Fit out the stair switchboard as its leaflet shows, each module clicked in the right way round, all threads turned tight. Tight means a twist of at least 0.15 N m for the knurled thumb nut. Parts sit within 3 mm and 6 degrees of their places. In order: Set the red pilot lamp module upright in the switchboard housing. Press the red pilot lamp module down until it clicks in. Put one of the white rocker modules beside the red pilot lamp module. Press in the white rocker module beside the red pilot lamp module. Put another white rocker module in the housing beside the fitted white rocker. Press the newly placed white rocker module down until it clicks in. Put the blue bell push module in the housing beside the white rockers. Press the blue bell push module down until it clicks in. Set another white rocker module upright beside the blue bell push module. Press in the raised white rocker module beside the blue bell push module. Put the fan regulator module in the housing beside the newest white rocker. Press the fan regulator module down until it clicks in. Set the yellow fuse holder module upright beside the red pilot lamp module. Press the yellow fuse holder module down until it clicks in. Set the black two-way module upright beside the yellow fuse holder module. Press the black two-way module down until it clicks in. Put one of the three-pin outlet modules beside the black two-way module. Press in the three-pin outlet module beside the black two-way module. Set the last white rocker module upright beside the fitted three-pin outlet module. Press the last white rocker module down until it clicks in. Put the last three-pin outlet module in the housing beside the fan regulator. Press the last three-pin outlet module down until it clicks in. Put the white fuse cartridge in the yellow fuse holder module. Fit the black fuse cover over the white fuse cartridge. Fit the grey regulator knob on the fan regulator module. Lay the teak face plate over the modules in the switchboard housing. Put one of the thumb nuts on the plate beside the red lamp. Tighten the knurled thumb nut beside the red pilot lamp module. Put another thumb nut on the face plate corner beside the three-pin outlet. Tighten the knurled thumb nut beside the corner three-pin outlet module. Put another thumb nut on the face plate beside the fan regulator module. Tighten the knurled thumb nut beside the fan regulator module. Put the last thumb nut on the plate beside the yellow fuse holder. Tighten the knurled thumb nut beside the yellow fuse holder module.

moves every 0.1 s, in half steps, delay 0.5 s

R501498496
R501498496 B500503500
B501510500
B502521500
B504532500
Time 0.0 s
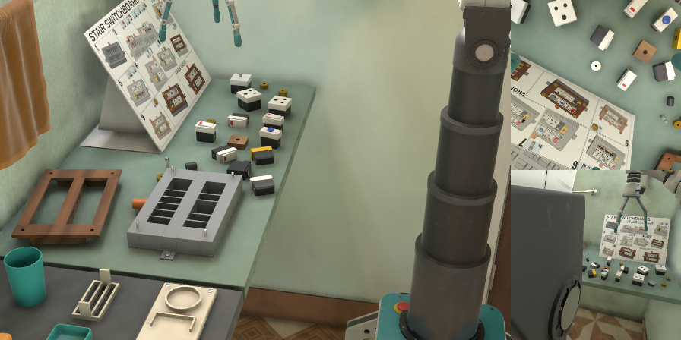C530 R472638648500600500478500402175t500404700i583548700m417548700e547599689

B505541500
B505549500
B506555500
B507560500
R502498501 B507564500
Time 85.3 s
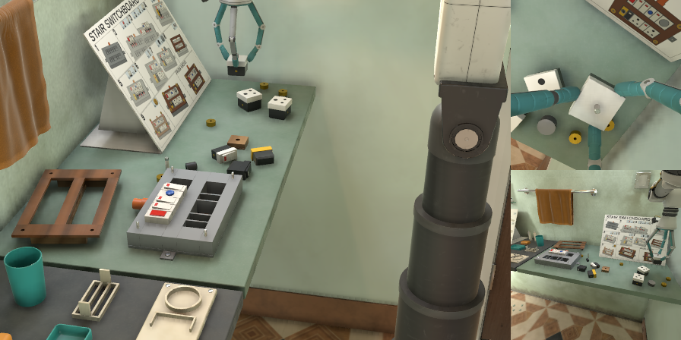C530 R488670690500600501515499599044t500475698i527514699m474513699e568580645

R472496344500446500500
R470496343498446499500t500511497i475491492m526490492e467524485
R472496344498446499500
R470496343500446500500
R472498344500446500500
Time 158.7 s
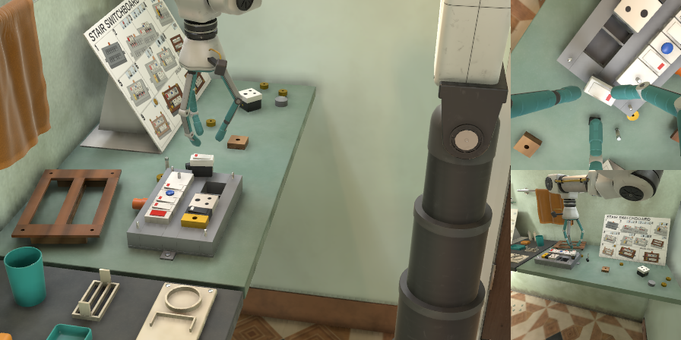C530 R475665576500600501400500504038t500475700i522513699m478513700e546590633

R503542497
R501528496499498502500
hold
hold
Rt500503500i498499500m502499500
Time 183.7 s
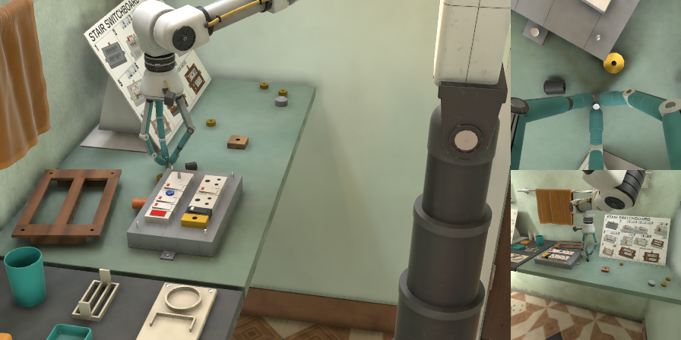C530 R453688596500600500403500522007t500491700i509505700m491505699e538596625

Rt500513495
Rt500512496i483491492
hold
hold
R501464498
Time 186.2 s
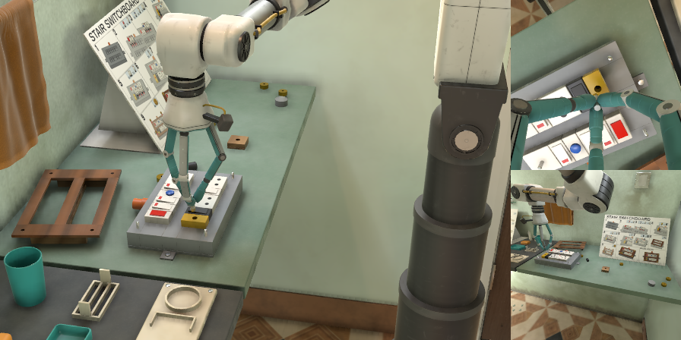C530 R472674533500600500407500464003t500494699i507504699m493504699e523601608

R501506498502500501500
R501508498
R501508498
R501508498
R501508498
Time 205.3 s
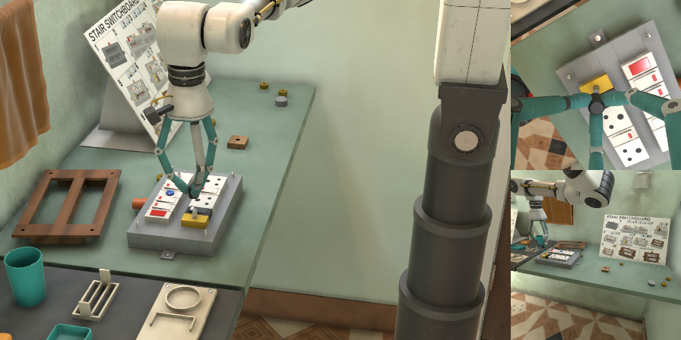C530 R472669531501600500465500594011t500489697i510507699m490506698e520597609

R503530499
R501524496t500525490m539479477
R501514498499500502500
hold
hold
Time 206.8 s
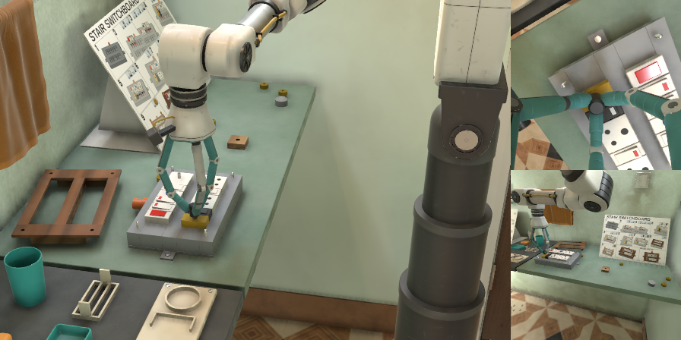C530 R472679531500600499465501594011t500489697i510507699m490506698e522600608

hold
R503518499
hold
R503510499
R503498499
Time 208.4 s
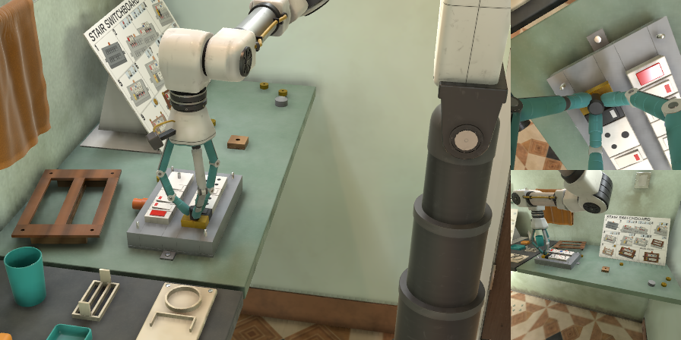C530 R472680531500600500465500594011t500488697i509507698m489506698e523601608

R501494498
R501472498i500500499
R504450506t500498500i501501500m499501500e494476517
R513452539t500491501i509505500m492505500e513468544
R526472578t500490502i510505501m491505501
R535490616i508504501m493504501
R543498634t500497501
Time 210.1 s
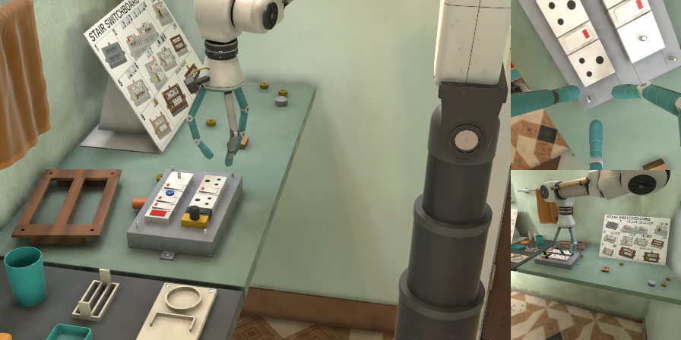C530 R485673575500600499465501594041t500473699i523513699m477513699e550586637

R545500646
R543500645
R545500646
R545500646
R544500648
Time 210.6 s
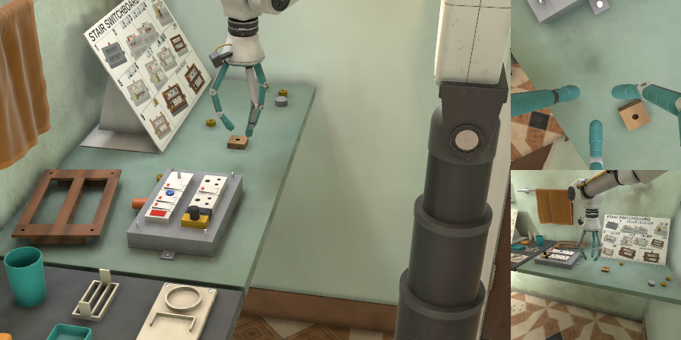C530 R494674607500600499465501594041t500473699i523513699m477513699e572573647

R545500646
R545500646
R543500640
R536498623
R529498597
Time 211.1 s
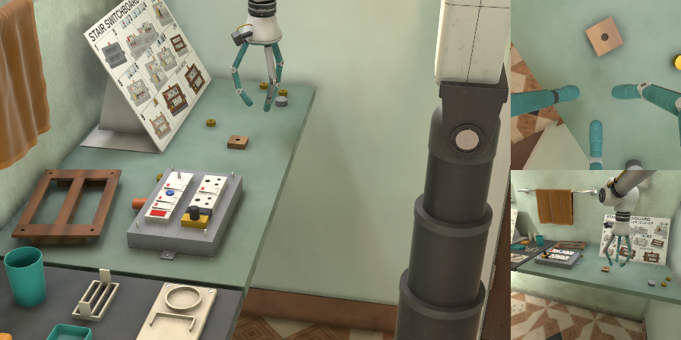C530 R504675639500600499465501594041t500473699i523513699m477513699e587563650

R519496557
R510496525
hold
hold
hold
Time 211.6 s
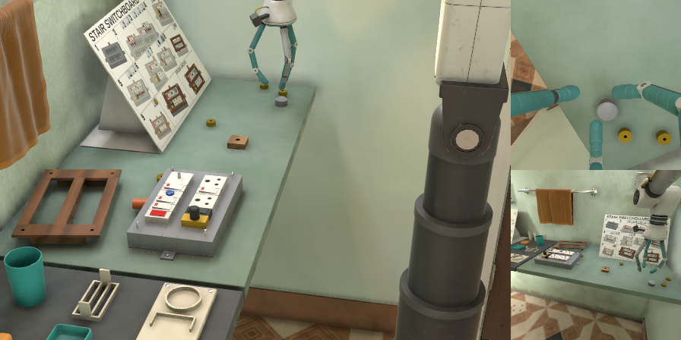C530 R513676670500600499465501594041t500473699i523513699m477513699e592558650

hold
hold
hold
hold
hold
R501512496
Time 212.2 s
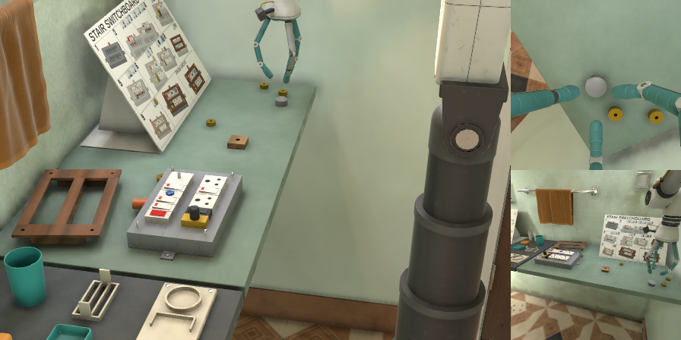C530 R515676678500600499465501594041t500473699i523513699m477513699e592558650

R501528496
R503540497e474518501
R503544497
R501542496503500499500
R501542496
R501542496
R501540498
R501528498
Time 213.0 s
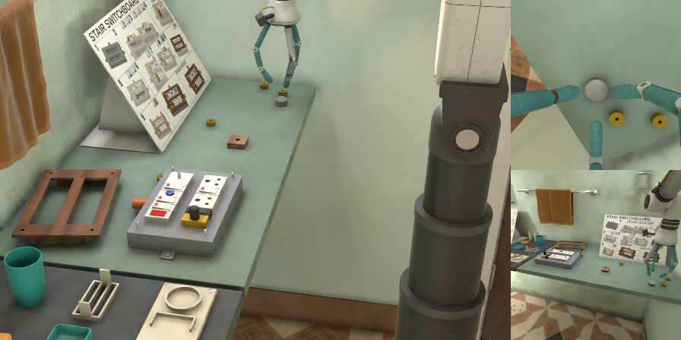C530 R515680678500600499465501594041t500473699i523513699m477513699e591560650

hold
hold
Rt500502500i498499500m502499500
Rt500505500i496498500m504497500
Ri496498500
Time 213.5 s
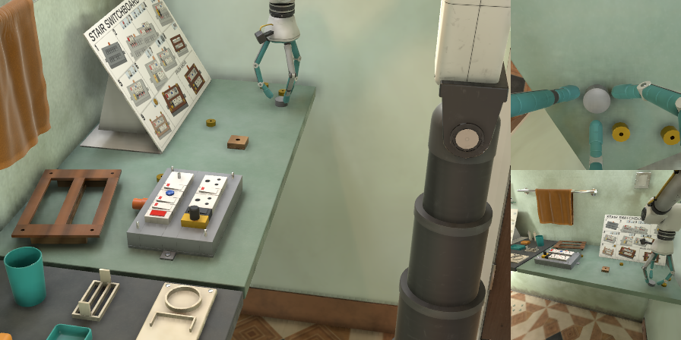C530 R515690678501600500465500594041t500473699i523513699m477513699e586564650

Rt500505500i496498500m504498500
Rt500504499i495497499m505497499
Rt500514495i482489493m518490493
Rt500525490i468482485m532482485
Rt500527489i465480483m535480483
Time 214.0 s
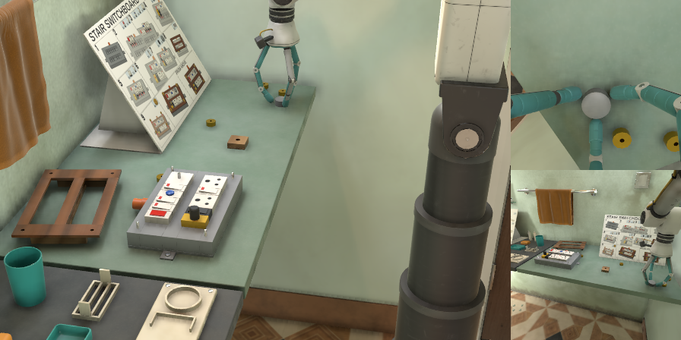C530 R515692678500600500465500594034t500477699i521512699m480512699e586565650

Rt500527490i465479483m535479483
Ri464477482m537478482
Rt500527490i463477481m538478481
hold
hold
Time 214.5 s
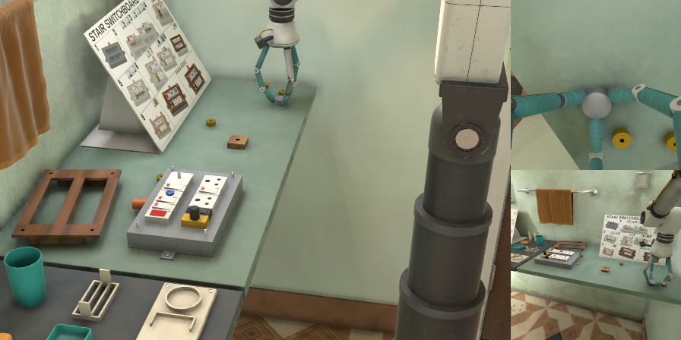C530 R515692678500600500465500594026t500482698i517510699m483510699e586565650

R503464497t500526491i465477482m537479482
R502428494
R495398485
R486394465
R468420426t500525490i465479482m536480482
R450454389
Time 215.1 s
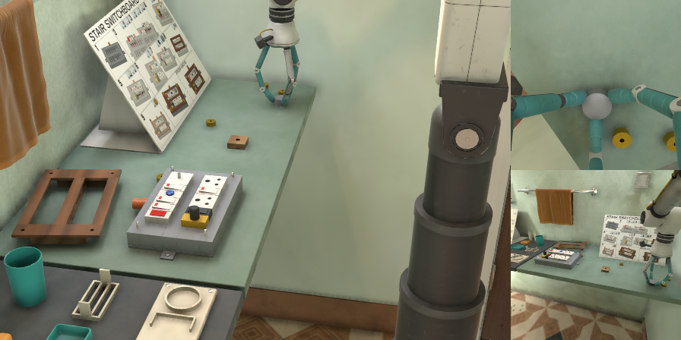C530 R515692678500600500465500594024t500483697i516511698m483510698e586565650

R439482363
R434494353t500526491i464478482m537480482
R433496350t500527490i463477481m539479481
R434498348e440538494
R433498350e431540491
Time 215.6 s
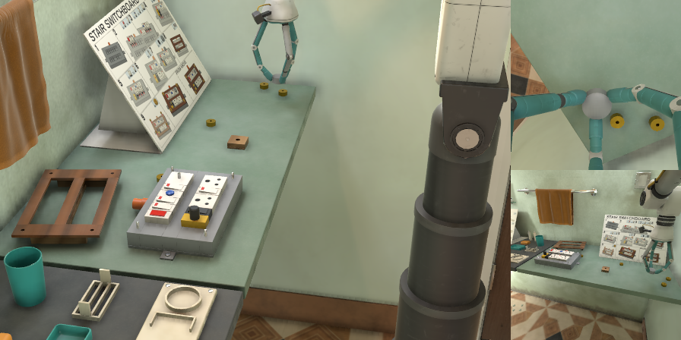C530 R513674673500600501465500594025t500482698i517510698m483510698e592558650

R433498350t500526490m537479481
R433498350t500525491i464478482
R433496350
R433496350
R433496350499500502500e404548461
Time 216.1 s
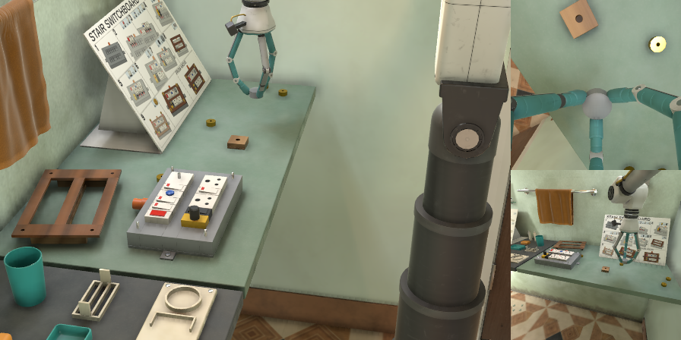C530 R498672642501600500465500594024t500483697i517510698m484510698e583564650

R435498351e400546453
R434498353e397544445
R434498353e396544437
R435500355e399542429
R445506374e414536433
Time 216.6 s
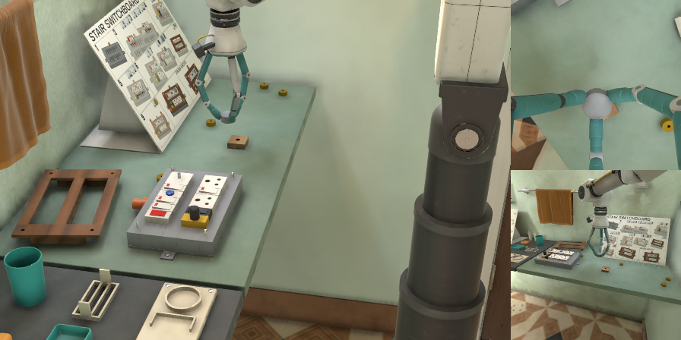C530 R483672611501600500465500594025t500483697i517510698m484510698e564575645

R459512401
R478512440
hold
hold
hold
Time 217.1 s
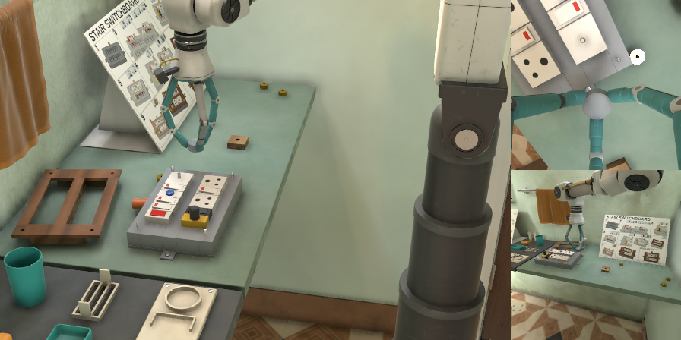C530 R470673582501600500465500594025t500483697i517510698m484510698e541585633

R501498498
hold
R501502498
R500508500
R500514500
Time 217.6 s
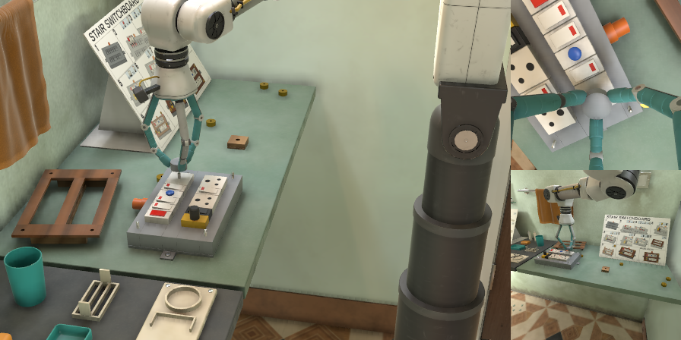C530 R463675566500600500465500594025t500483697i517510698m484510698e532590625

R500518500
R501516498
hold
Ri463478481m538480481
hold
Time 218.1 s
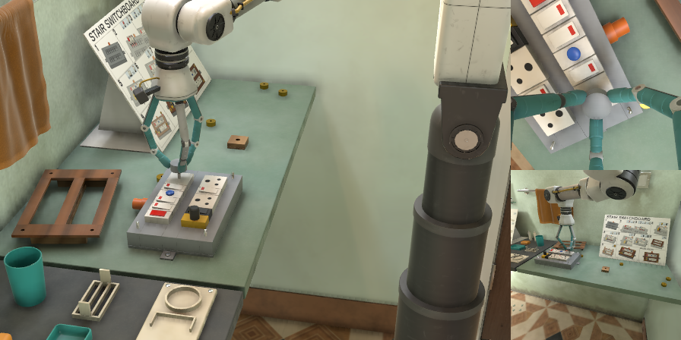C530 R462676566500600500465500594025t500483697i517510698m484510698e532590625

hold
R501506498
R501516498
R501522498
R501522498
hold
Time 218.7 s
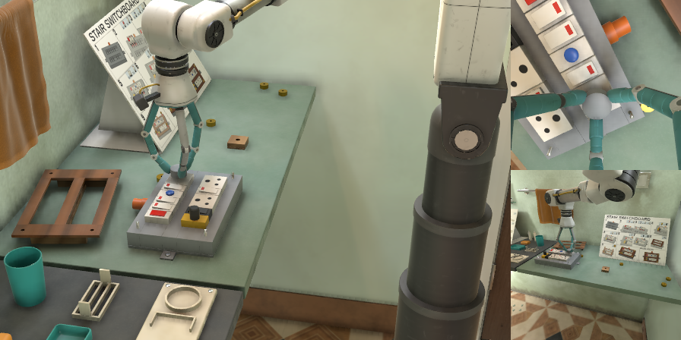C530 R462679567500600500465500594025t500483697i517510698m484510698e532591624

Rt500526491i462478481m540479480
hold
Rt500529489m538478481
hold
hold
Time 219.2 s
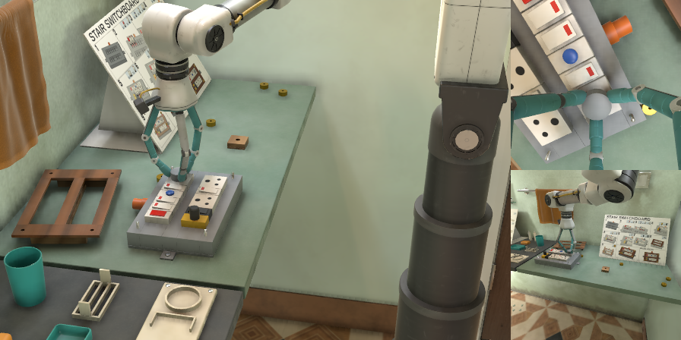C530 R462681566500600500465500594024t500482697i516510698m483510698e532592623

R503504499
R503494499
R503494499
R501494498
hold
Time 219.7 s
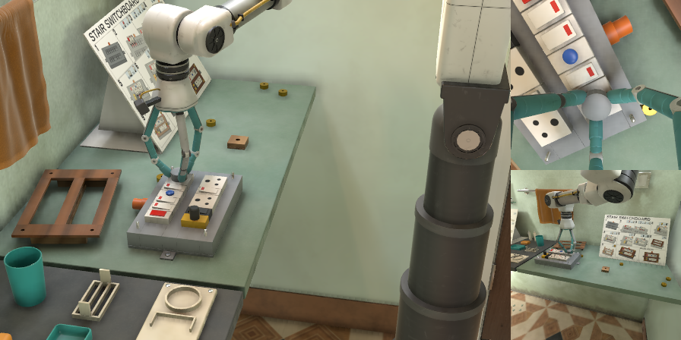C530 R462681566500600500465500594024t500483697i516510698m483510698e532592623

hold
Rt500515495i480488492m520488492
Rt500500499i500500501m501500500
Rt500499500i501500500m499500500
Rt500499500i501501500m499501500
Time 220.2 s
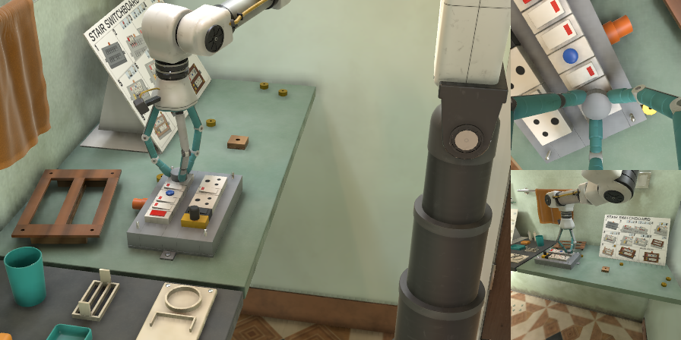C530 R462681566500600500465500594024t500482697i516510698m483510698e532592623

Rt500499500i501501499m499501500
Rt500499500i502501500m499501500
Rt500499500
hold
R503488499
R503470499t500498500i502500500m499501500
R503456499t500497501m498502500
R503448497t500497501i502501500e496474511
R501456496t500498501
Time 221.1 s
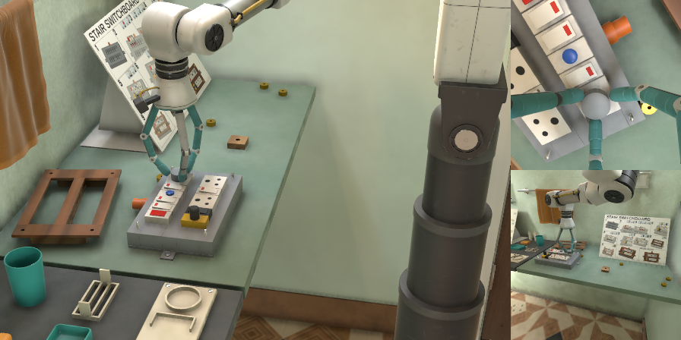C530 R462680567500600500465500594032t500478698i519512699m480511699e532592623

Rt500498501i501501501
R501488496i501500501
hold
hold
hold
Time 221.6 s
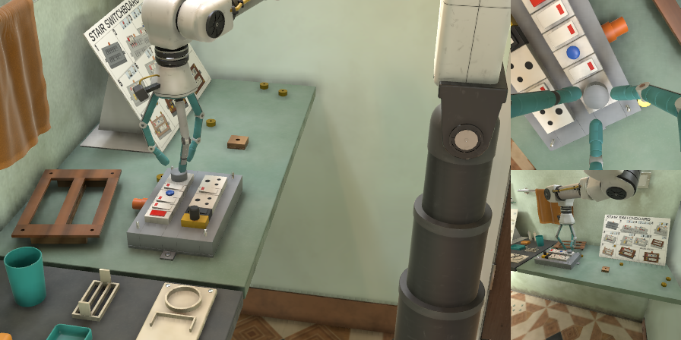C530 R462673567500600500465500594037t500475699i521513699m478513699e532590625

Rt500499500i501500500m499501501
Rt500485502i513507502m487508503
Rt500453501i541524501m459524501
Rt500430493i567539490m433538490
Rt500434486i567539481m432539481
Rt500450482i544525481m456525481
hold
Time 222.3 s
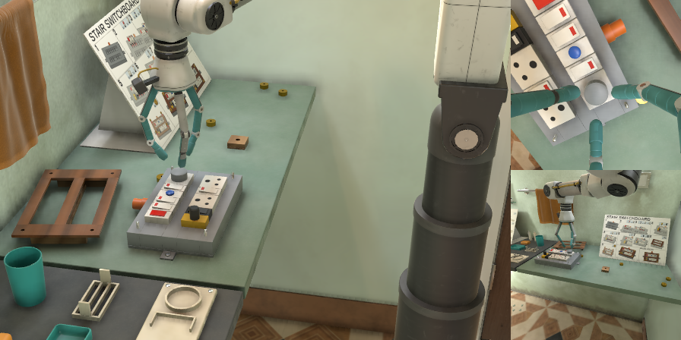C530 R462671567500600500465500594040t500473700i523513700m477513699e532588625

hold
hold
R494498493500464500500t500504501i497498501m503498501
R487500489500428500500t500503502i496498503m504498503
R480500486500400500500t500513506i483491509m517490509
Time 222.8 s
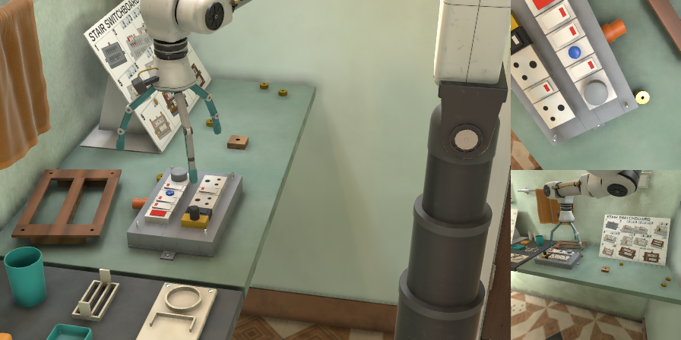C530 R462671567500600500465500594175t500386688i602559686m398559686e532588625

R479502483500390500500t500502501i497499501m503498501
R478502485500388500500t500500499i502501498m497501498e472478489
R480502484500388500500e472476489
R478500485500388500500e472476489
R478500485500388500500e475480488
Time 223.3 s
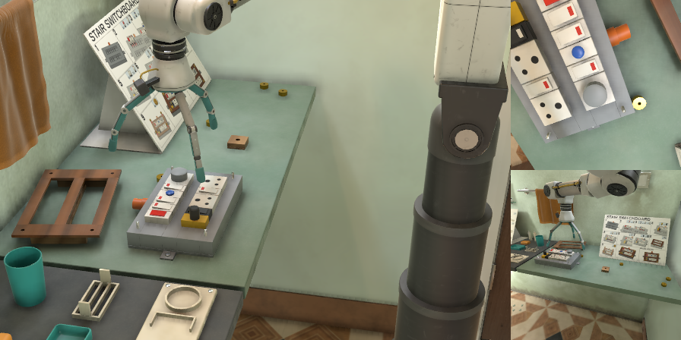C530 R462671566500600500456500590175t500379684i605560683m396560684e530587625

R479500483500388500500e475480486
R479502483500388500500e476482484
R480502484500388500500e476482484
R480502486500388500500e476482484
R479500483499388502500e476482484
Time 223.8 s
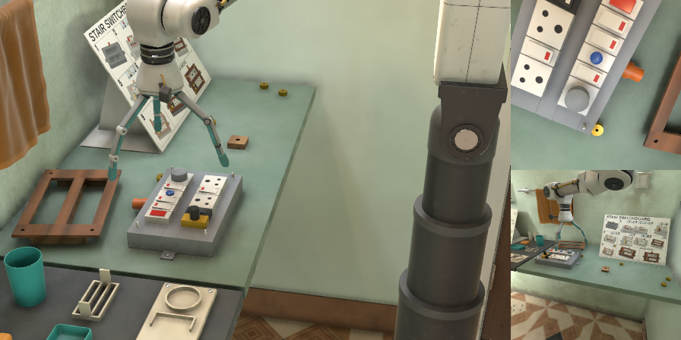C530 R456672563500600500402500521175t500382685i602559685m398558685e524583622

R478500485502388501500
R479500483500388500500
R479502483500388500500
R478500485500388500500
R479502483500388500500e479484481
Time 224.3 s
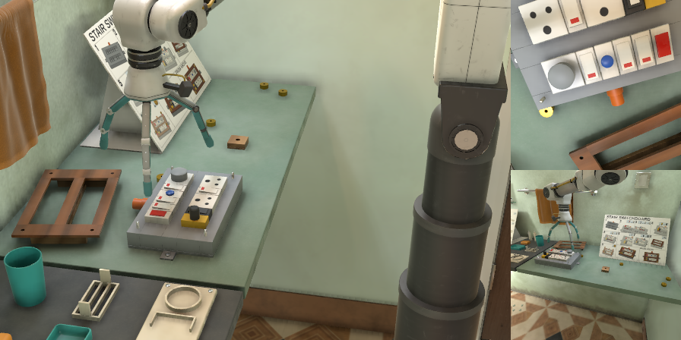C530 R451673560501600500419500441175t500382685i602559685m398558685e518579618

R480502484500388500500e479482481
R478500485499388502500e479482481
R480500484499388502500
R478500485499388502500
R479502483502388501500
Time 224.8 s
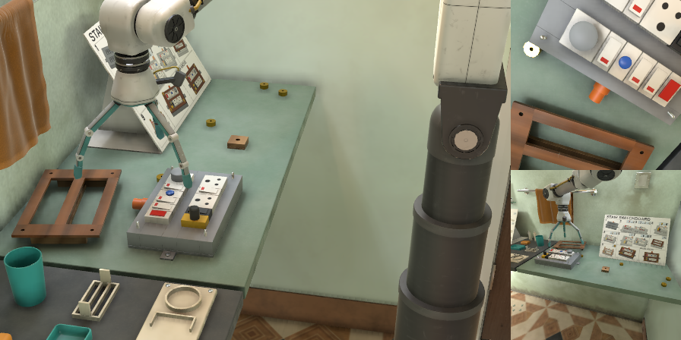C530 R446674557501600500490500400175t500382685i602559685m398558685e513576614

R478502485502388501500
R479502483500390500500
R482500487500400500500e483488478
R489498489500430500500
R494498493
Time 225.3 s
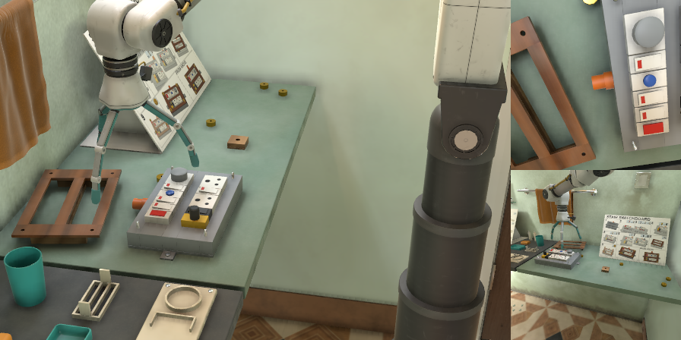C530 R441674554500600500568499427175t500382685i602559685m398558685e509572610

hold
hold
hold
hold
hold
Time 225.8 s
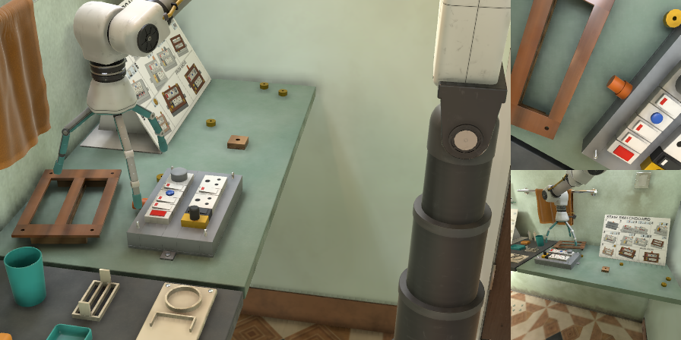C530 R437675552501600500600499493175t500382685i602559685m398558685e505570605

R480510503t500496498i504502498m497503498
R456524509
R436538512
R429542513t500497499
R429540511501498503500m499500500
R438536511
R459530508
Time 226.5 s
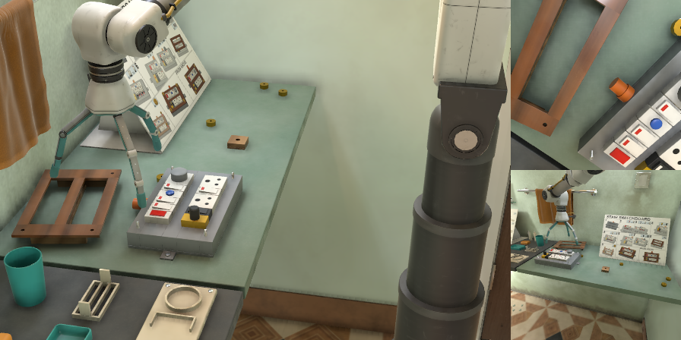C530 R436676552500600500600500498175t500382685i603559684m397559685e504571604

R481528504
R496524500
R501522498
R503514499
hold
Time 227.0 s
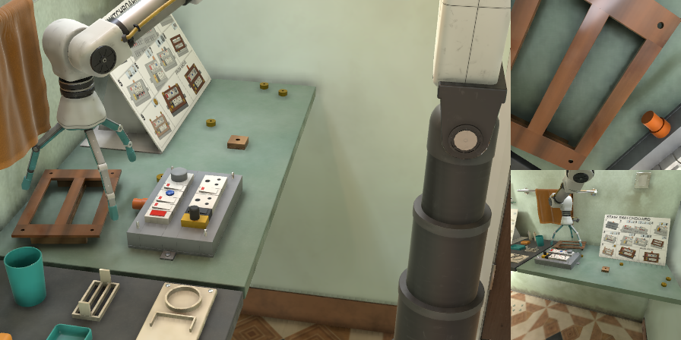C530 R421684555501600500600499499175t500377684i605560683m394561683e499577590

hold
Rt500503501i497499502m502499501
Rt500509505i492496506m507496505
Rt500513508i489494509m510494508
Ri494496505m509495507
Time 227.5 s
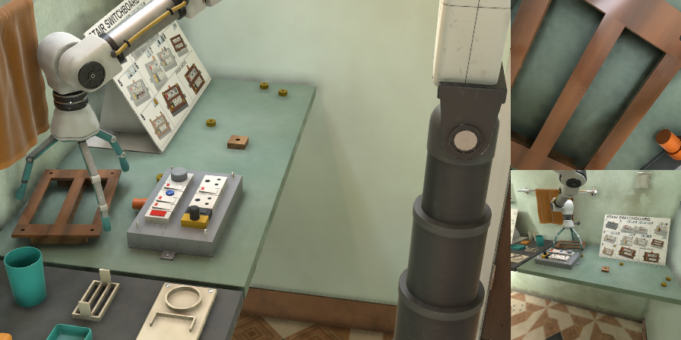C530 R418690556500600500600500499175t500377684i605560683m394561683e498581584

Ri496497504m506497505
Rt500504501i495496502m505497502
Rt500509503i489493505m508494503
Ri491494504m506495502
Rt500511505i493494504m505494503
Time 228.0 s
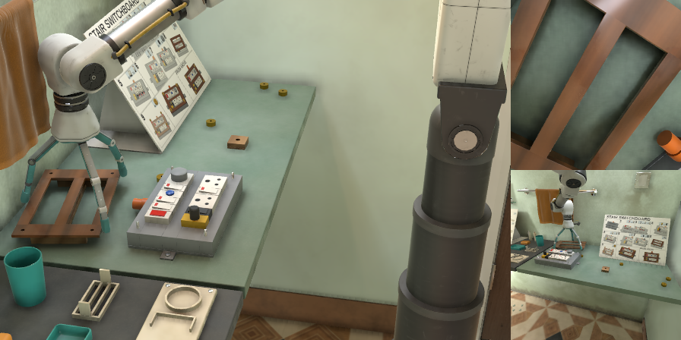C530 R418691556500600500600500499175t500388690i597556690m402557689e498581585

Ri497493502
Rt500510504m503493502
Ri498493502
hold
hold
Ri498492502m502493502
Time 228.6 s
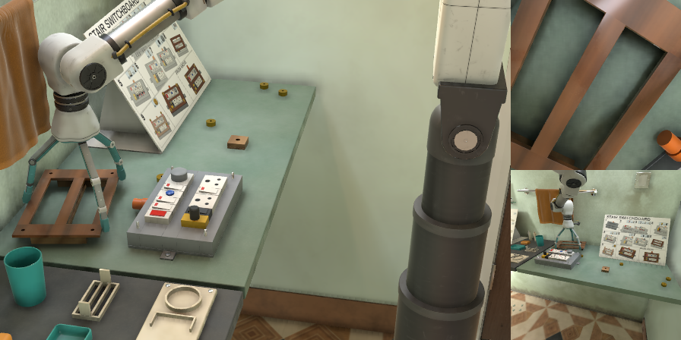C530 R418690556500600500600500499175t500390690i590555693m409555692e498581585

hold
R503500499
Rt500511505i499493502m501493502
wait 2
R507478498
R516458498e501470530
R534442494
R554442488i492498503m508498503
R568444485t500492497i504506498m497506499
R575448484498502499500
R587460484498506499500i507505497
R605472484499510497500e537480570
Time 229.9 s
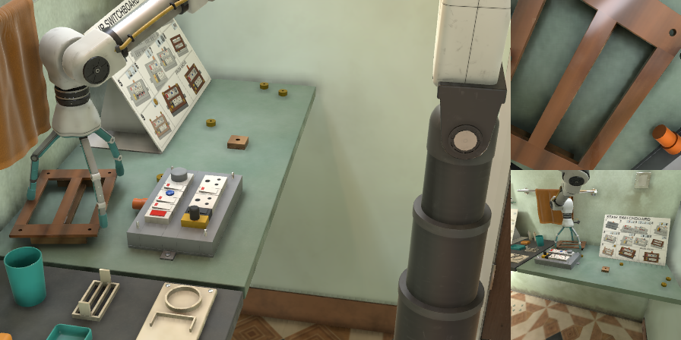C530 R419687556499600500600501499175t500399695i591548694m409549693e499579587

R625484486501514498500e542486570
R618492487501514498500
R580496492
R536498495
hold
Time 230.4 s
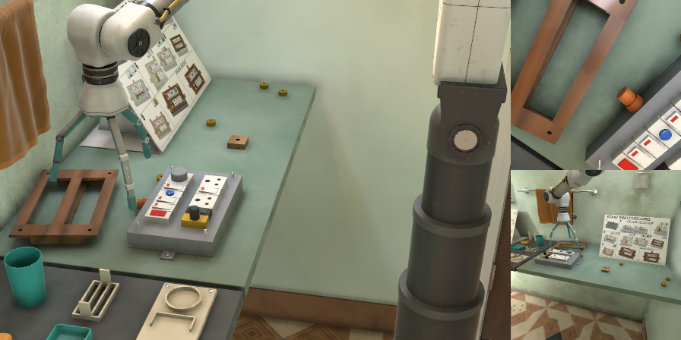C530 R435676553499600500600501497175t500392692i594554693m407554693e504572603

hold
hold
R495488524503532497500
R488480553507566492500
R479472582511600489500
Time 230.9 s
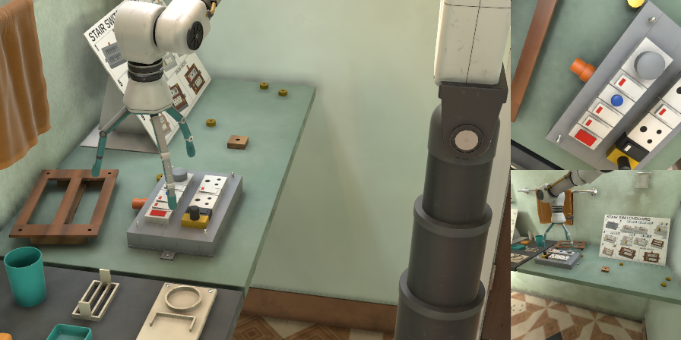C530 R452675551499600500599501490175t500392692i594554692m407554693e511570614

R475472598515620489500e506488511
R474484606519630490500e502492505
R474500606523632491500e494500493
R477516600526626493500e489512483
R478526590526612493500e486518475
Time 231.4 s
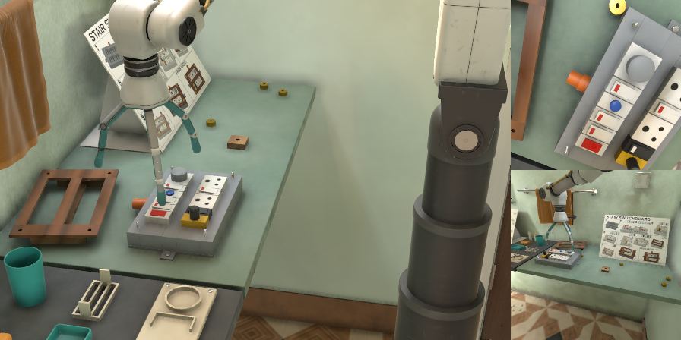C530 R451673557503600502595498467175t500392692i594554692m407554693e512570615

R486536565520580497500
R493542536513546499500
R499544515506520500500
R502544505
R507530505
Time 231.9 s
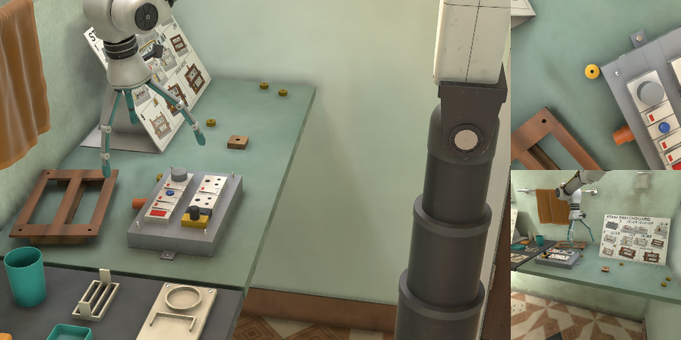C530 R446673580515598508528504404175t500392692i594554692m407554693e512569615

R513514511
R516502519
R517498522
R517498522
R519498522
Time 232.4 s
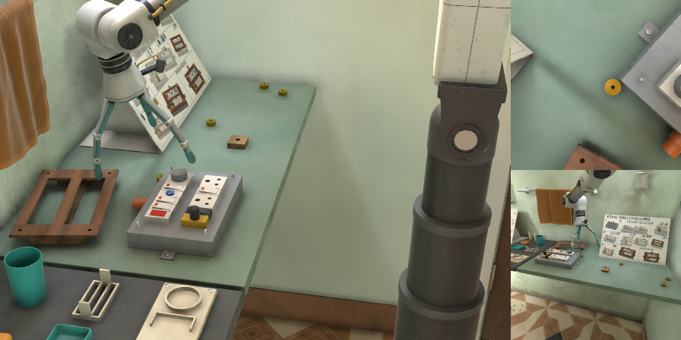C530 R445681587520597510500511401175t500392692i594554692m407554693e510574611

R519498522
R517494522
R512476513
R504456501t500501501i498499501m502499501e505472515
R486446480498500506500t500504502i494497503m507496503
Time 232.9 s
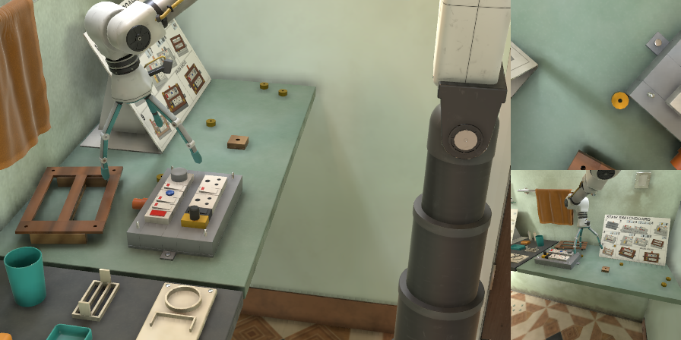C530 R448683591520597511500511401175t500392692i594554692m406554692e512575614

R468450456494500510500t500509503i488493505m512493505
R445464425490500520500t500500501i500501500m499500500
R431478407486500525500t500497499i504503498m495503498
R431486407486500525500
R444492423488500521500
